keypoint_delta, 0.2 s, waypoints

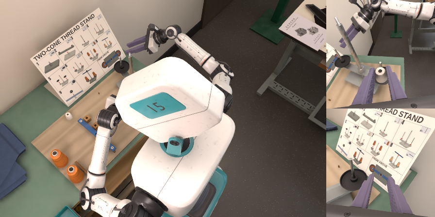R -157 1186 996, -84 54 7, 8 0 100, 35. L -97 1118 681, 35 57 74, 90 0 -43, 28. Base. Camera 1334, 1 88 48, 100 -1 0

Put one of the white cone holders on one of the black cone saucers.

R500500500 L507502517488500506514500494 B500500500
